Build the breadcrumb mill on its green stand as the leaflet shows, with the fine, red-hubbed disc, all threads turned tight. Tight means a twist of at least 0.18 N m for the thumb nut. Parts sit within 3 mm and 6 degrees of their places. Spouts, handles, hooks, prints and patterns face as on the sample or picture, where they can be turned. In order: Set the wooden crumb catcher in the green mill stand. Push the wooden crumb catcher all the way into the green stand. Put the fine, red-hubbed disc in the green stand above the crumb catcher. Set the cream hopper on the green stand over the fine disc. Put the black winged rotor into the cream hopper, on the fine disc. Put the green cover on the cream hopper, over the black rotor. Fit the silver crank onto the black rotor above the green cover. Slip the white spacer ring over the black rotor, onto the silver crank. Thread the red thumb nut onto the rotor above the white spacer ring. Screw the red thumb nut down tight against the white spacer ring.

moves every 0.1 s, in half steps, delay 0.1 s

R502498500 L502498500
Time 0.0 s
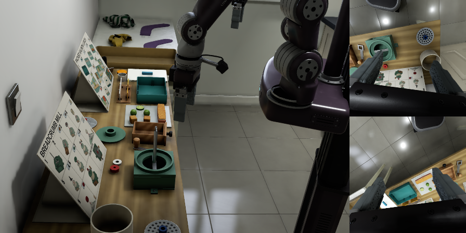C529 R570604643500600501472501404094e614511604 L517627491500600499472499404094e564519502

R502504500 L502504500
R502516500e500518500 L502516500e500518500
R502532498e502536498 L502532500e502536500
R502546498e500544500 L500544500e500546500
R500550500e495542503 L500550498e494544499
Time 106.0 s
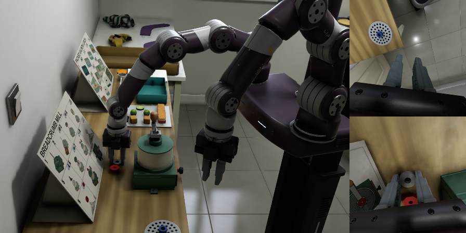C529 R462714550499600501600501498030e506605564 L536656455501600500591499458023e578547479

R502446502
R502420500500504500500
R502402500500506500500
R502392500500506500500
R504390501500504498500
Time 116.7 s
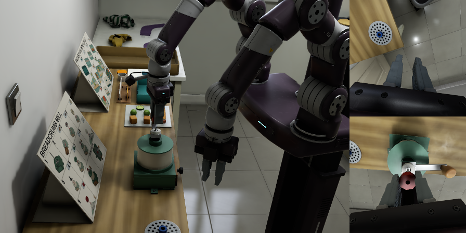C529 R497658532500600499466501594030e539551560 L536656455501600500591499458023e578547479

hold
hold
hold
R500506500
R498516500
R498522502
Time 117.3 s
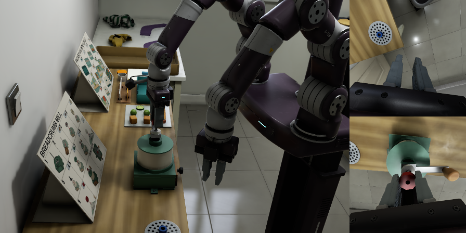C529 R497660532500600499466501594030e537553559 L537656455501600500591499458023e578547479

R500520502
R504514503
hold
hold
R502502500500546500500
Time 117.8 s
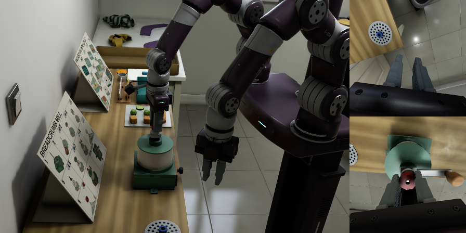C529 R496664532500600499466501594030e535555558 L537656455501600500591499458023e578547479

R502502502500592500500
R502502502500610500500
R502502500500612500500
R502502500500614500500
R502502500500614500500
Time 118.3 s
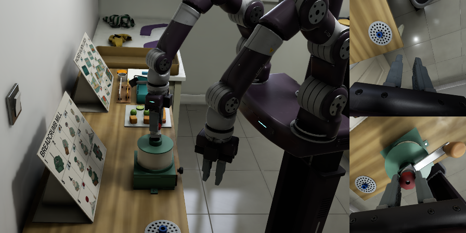C529 R496664533499600499538501592030e535555558 L537656455501600500591499458023e578547479

R502500500500612500500
R502500500500612498500
R502500500500614498500
R502500500500614498500
R502500500500614498500
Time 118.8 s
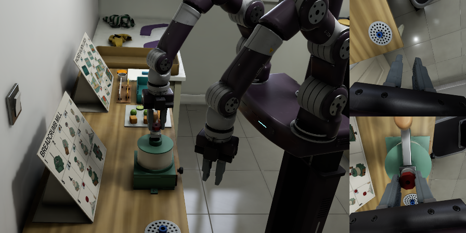C529 R496664533499600499599501513030e536555558 L537656455501600500591499458023e578548479

R502500500500614498500
R502500500500612498500
R502500500500612498500
R502500500498612498500
R502500500498612498500
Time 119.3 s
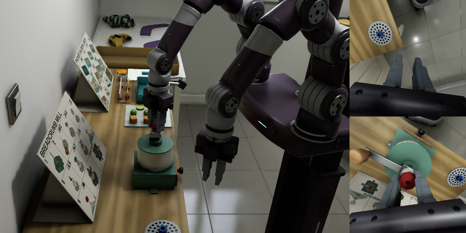C529 R497664533499600500561501421030e536555558 L537656455501600500591499458023e578548479

R502500500498612498500
R502500500498612498500
R502500500498612498500
R502500500498612498500
R502500500498612498500
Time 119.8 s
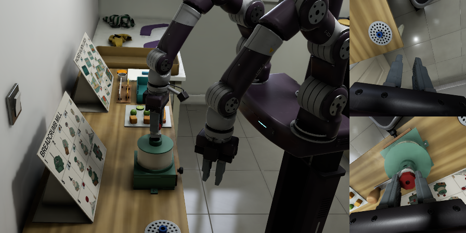C529 R497664532499600500462500408030e536555558 L537656455501600500591499458023e578547479

R502500500498612500500
R502500500498612500500
R502500500498612500500
R502500500498612500500
R502500500498612500500
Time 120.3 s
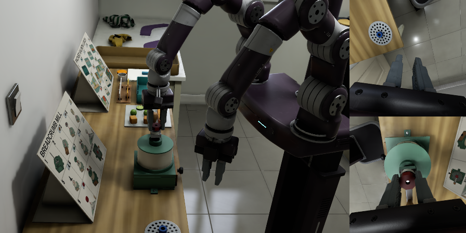C529 R496664532499600500401499487030e536555558 L536656455501600500591499458023e578547479

R502500500498612500500
R502500500498606500500
R502500500498566500500
R502500500498524500500
hold
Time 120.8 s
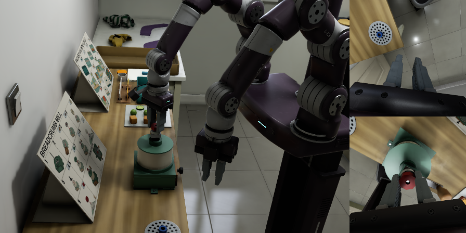C529 R496664532500600500429500570030e536555558 L536656455501600500591499458023e578547479

hold
R502500500498498500511
hold
R502498500
hold
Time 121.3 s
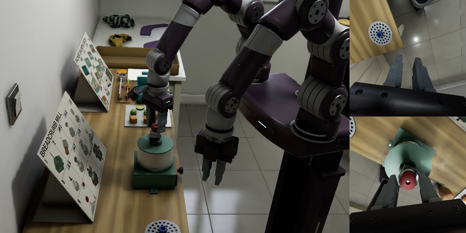C529 R496664532500600499430500571041e536556558 L536656455501600500591499458023e578547479

R502498502500492500500
R502498502500454500500
R502498502500412502500
R502498500500392502500
R502498500500388500500
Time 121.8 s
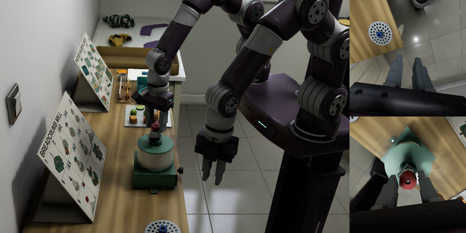C529 R496664532500600499410500544041e536556558 L536656455501600500591499458023e578547479

R502498502500388500500
R502500502498388500500
R502500502498388500500
R502498502500388500500
R502498502500388500500
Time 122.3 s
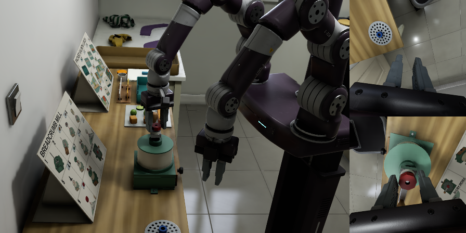C529 R496664532500600499417499444041e536556558 L536656455501600500591499458023e578547479

R502498500500388500500
R502498502498390500500
R504498503498390500500
R504500503500388502500
R502500500500388502500
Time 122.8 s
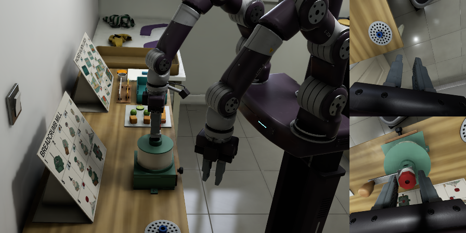C529 R496664532500600499506499400041e536556558 L536656455501600500591499458023e578547479

R502498500500388500500
R502498502500388500500
R502498502500388500500
R502498502500388502500
R502498500498388502500
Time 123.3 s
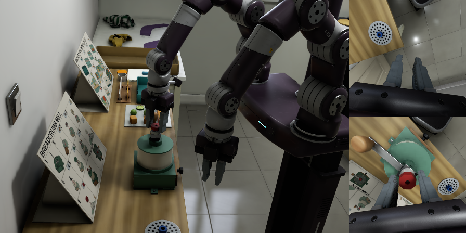C529 R497664532500600500589500455041e536556558 L536656455501600500591499458023e578547479

R502498500498388500500
R502498502500388500500
R500498502500388502500
R502498500500388502500
R502498502500388502500
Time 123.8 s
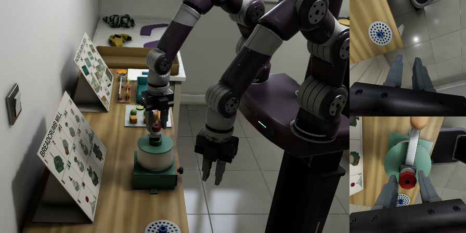C529 R496664532500600499584501555041e536556558 L536656455501600500591499458023e578547479

R502498502500388500500
R502500502500396500500
R502500500500428500500
R502498500498462500500
hold
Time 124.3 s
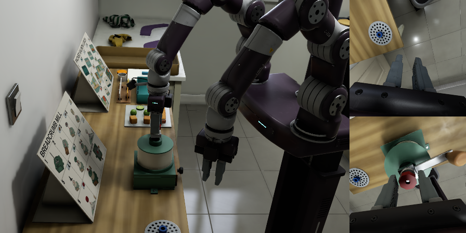C529 R497664532500600500506500600041e536556558 L536656455501600500591499458023e578547479

hold
hold
R502498502500500502486
hold
R502498500500500500500
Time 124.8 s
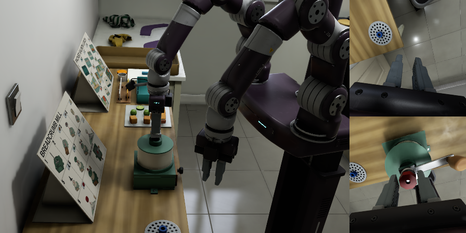C529 R496664532500600499500501600031e536556558 L536656455501600500591499458023e578547479

hold
hold
hold
R502498500500546500500
R502498500500592500500
R502498500502610500500
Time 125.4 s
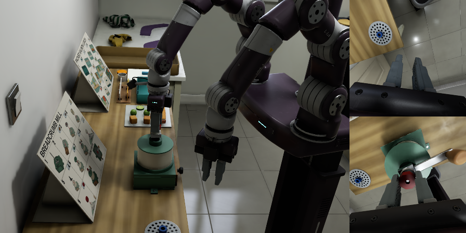C529 R496664532499600499523501597031e536556558 L536656455501600500591499458023e578547479

R502498500502612498500
R502498500500612498500
R502498500500612498500
R502498500500612498500
R502498500500612498500
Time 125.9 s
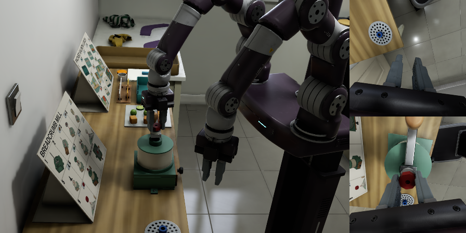C529 R496664532499600499596501529031e536556558 L536656455501600500591499458023e578547479

R502498500500612498500
R502498500500612498500
R502498500500614498500
R502498500500612498500
R502498500498612498500
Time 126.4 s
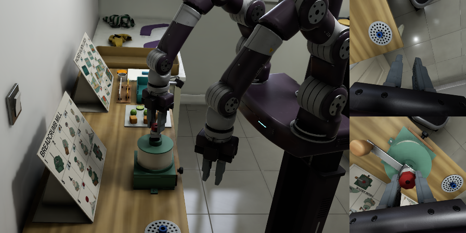C529 R496664532499600500573501431031e536556558 L536656455501600500591499458023e578547479

R502498500498612498500
R502498500498612498500
R502498500498612498500
R502498500498612500500
R502498500498612500500
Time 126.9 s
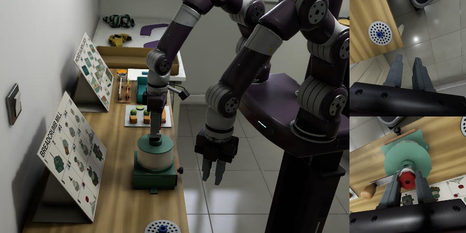C529 R496664533499600500478500403031e536556558 L537656455501600500591499458023e578547479

R502498500500612500500
R502498500500612500500
R502498500498612500500
R502498500500612500500
R502498500500612500500
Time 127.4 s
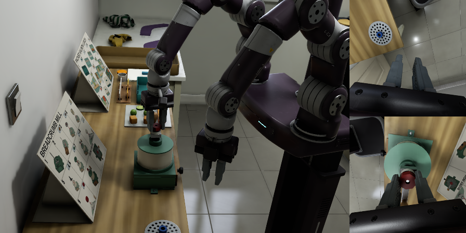C529 R496664533500600500404499471031e536556558 L536656455501600500591499458023e578547479

R502498500500612500500
R502498500500612500500
R502498500500604500500
R502498500500566500500
R502498500500524500500
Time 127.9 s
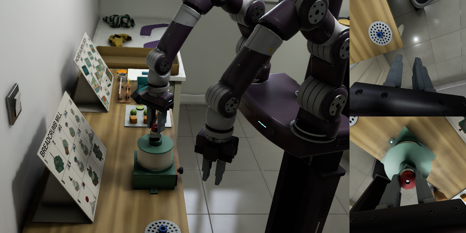C529 R496664533499600499423500563031e536556558 L536656455501600500591499458023e578547479

hold
hold
R502498500500500500510
hold
hold
hold
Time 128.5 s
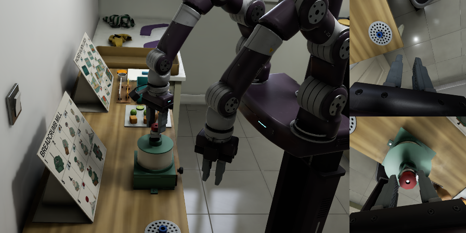C529 R496664532499600499426500567041e536556558 L536656455501600500591499458023e578547479

R502500502500492500500
R502500502500454500500
R502498502498412500500
R502498500498392500500
R502498500500388500500
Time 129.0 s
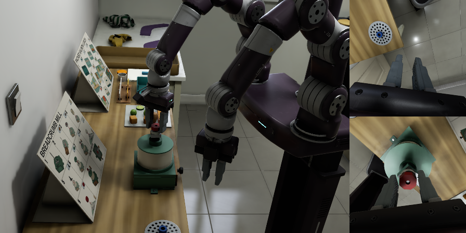C529 R496664532500600499408500539041e536556558 L536656455501600500591499458023e578547479

R502498502500388500500
R502498502500388500500
R502498502498390502500
R504500503498390502500
R504500503500388500500
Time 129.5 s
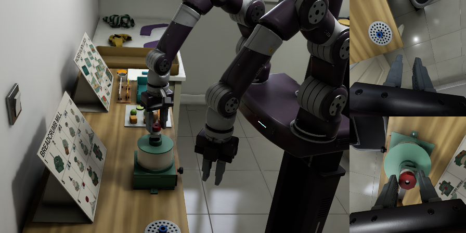C529 R496664532500600499420499440041e536556558 L536656455501600500591499458023e578547479

R502498500500388500500
R500498500500388500500
R500498502500388500500
R502498502500390500500
R502498502498390502500
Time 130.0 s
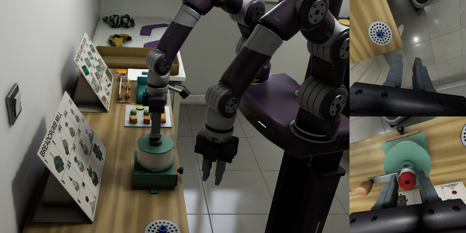C529 R496664532500600500512500401041e536556558 L536656455501600500591499458023e578547479

R504498501498388502500
R502498502500388500500
R502498502500388500500
R502498500500388502500
R502500500500388502500
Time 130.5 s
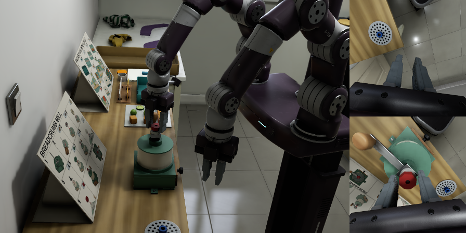C529 R496664532500600499592500460041e536556558 L537656455501600500591499458023e578547479

R502498502500390500500
R502498502500390500500
R502498502500388502500
R502498500498388502500
R502498500498388500500
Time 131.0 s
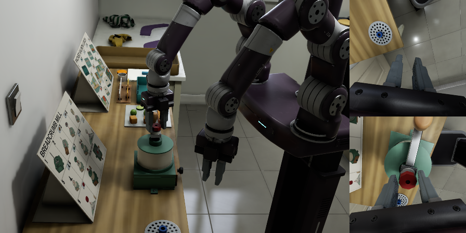C529 R496664532499600500581501559041e536556558 L536656455501600500591499458023e578547479

R502498502500388500500
R502500502500396502500
R502500502500428502500
R502498502500464500500
R502498500500486500500
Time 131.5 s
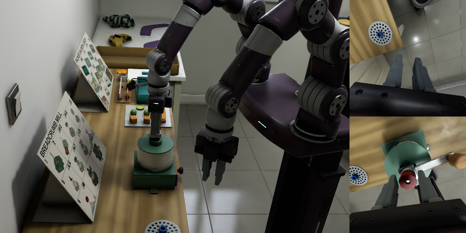C529 R496665532499600499502501600041e536556558 L536656455501600500591499458023e578547479

hold
hold
R502498502500500500487
hold
hold
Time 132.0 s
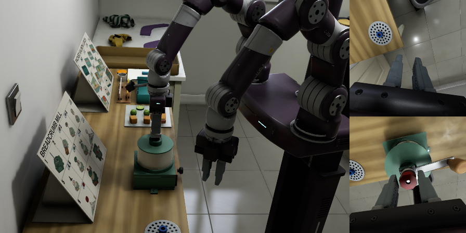C529 R496664533500600500495500600030e536556558 L536656455501600500591499458023e578547479

hold
R502498500500502500496
hold
hold
R502498500500546500500
R502498500500592500500
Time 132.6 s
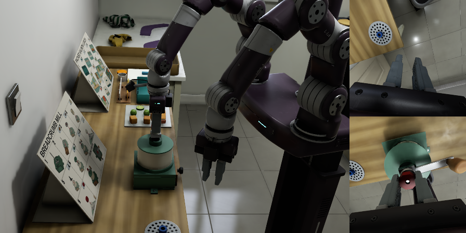C529 R496664532500600500496500600031e536556558 L536656455501600499591499458023e578547479

R502498500500610500500
R502498500500612500500
R502498500500612500500
R502498500500612500500
R502498500500612500500
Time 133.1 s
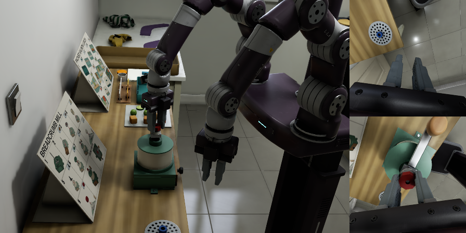C529 R496665532499600499579501561031e536556558 L536656455501600500591499458023e578547479

R502498500500612498500
R502498500500612498500
R502498500500612498500
R502498500500612498500
R502498500500612498500
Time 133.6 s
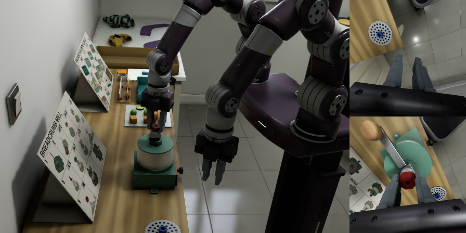C529 R496665532499600499592501462031e536556558 L537656455501600500591499458023e578547479

R502498500500612498500
R502498500500612498500
R502498500500612498500
R502498500500612498500
R502498500500612498500
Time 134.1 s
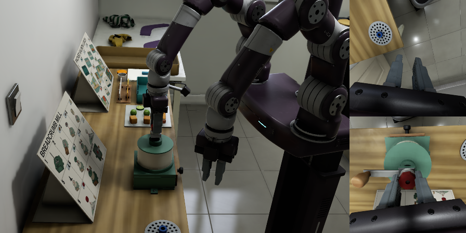C529 R496665532499600500513500401031e536556558 L536656455501600499591499458023e578547479

R502498500500612500500
R502498500500612500500
R502498500498612500500
R502498500500612500500
R502498500500612498500
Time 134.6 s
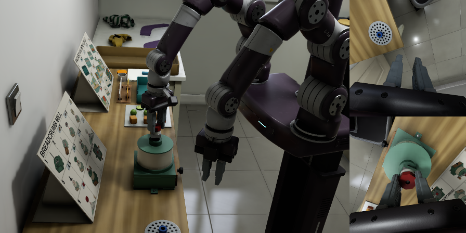C529 R496665533499600500421499439031e536556558 L536656455501600500591499458023e578547479

R502498500500612500500
R502498500500612500500
R502498500500612500500
R502498500500604500500
R502498500500566500500
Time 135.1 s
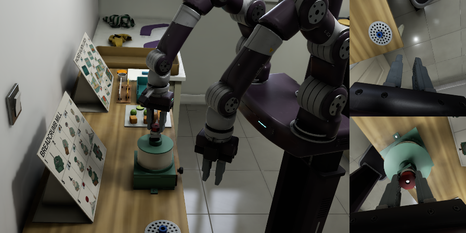C529 R496665533499600500408500538031e536556558 L536656455501600500591499458023e578547479

hold
hold
hold
R502498500498500500511
hold
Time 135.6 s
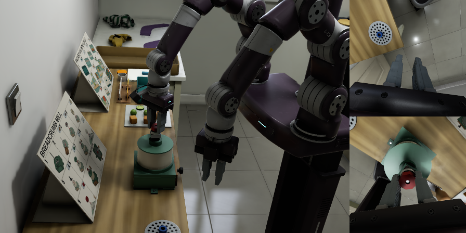C529 R496665533499600500422500563031e536556558 L536656455501600500591499458023e578547479

hold
hold
R502498502500476500500
R502498502500432500500
R502498502500400500500
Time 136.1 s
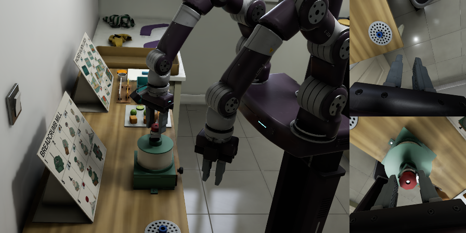C529 R496665532500600499418500558042e536556558 L537656455501600500591499458023e578547479

R502498500500388500500
R502498500500388500500
R502500502500388502500
R502500502498388502500
R502498502498388500500
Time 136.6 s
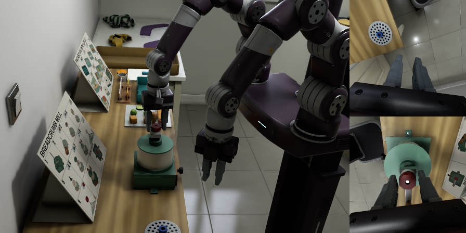C529 R496665532500600500407499463042e536557558 L536656455501600500591499458023e578547479

R502498502500388500500
R502498500500388500500
R502498500500390500500
R502498500500390502500
R502498502500388502500
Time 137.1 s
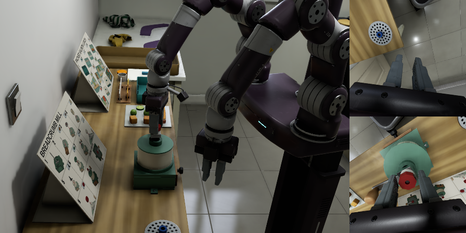C529 R496665532500600500485500401042e536557558 L536656455501600500591499458023e578547479

R502498502500388500500
R502498502500388500500
R502498500500388500500
R502498500500388500500
R502498502498390500500
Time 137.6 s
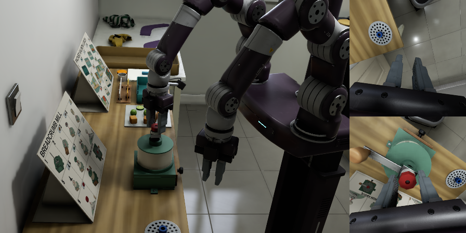C529 R496665532499600500578500438042e536557558 L536656455501600500591499458023e578547479

R502498502498390500500
R502500502500388502500
R502500502500388502500
R502498500500388502500
R502498500500388500500
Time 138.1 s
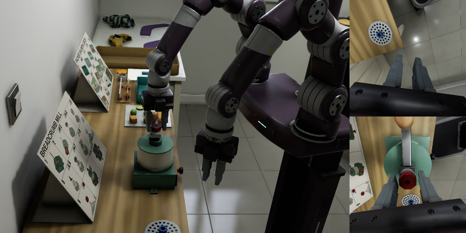C529 R496665532499600499593501536042e536557558 L536656455501600500591499458023e578547479

R502498502500388500500
R502498502498390500500
R502498502498388502500
R502498502500408502500
R502498502500446500500
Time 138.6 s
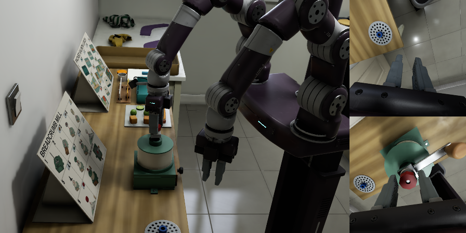C529 R496665532500600499516501599042e536557558 L536656455501600500591499458023e578547479

R502500500500478500500
hold
R502498502500498500500
R502498502500500500486
hold
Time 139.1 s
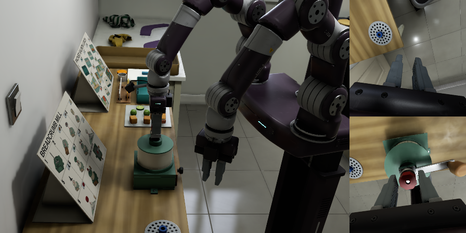C529 R496665532500600499490501600042e536557558 L536656455501600500591499458023e578547479

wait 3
R502498500
hold
R502498500500500500496
hold
hold
R502498500500546500500
R502498500500592500500
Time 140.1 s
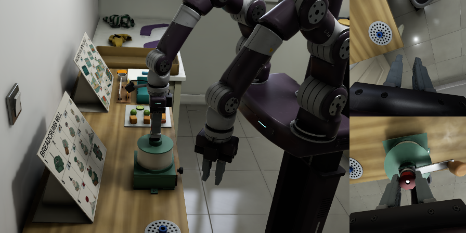C529 R496665532500600500491500600031e536557558 L536656455501600499591499458023e578547479

R502498500500610500500
R502498500500612500500
R502498500500612500500
R502498500500612500500
R502498500500612498500
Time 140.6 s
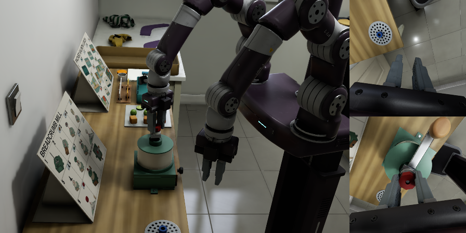C529 R496665533499600499576501565031e536557558 L536656455501600500591499458023e578547479

R502498500500612498500
R502498500500612498500
R502498500500612498500
R502498500500612498500
R502498500500612498500
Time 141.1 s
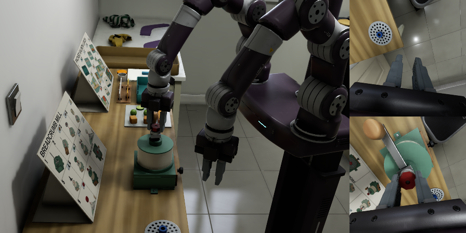C529 R496665533499600499594501467031e536557558 L537656455501600500591499458023e578547479

R502498500500612498500
R502498500500612498500
R502498500500612498500
R502498500498612498500
R502498500498612498500
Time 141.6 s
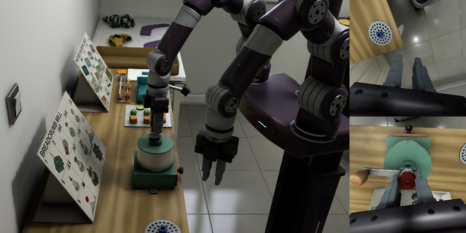C529 R496665533499600500519500402031e536557558 L537656455501600500591499458023e578547479

R502498500500612500500
R502498500500612500500
R502498500500612500500
R502498500500612500500
R502498500500612500500
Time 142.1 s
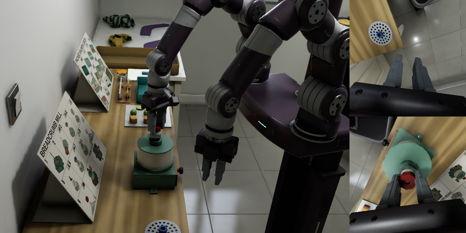C529 R496665532499600500424499435031e536557558 L536656455501600500591499458023e578547479

R502498500500612500500
R502498500500612498500
R502498500500612498500
R502498500500606500500
R502498500500566500500
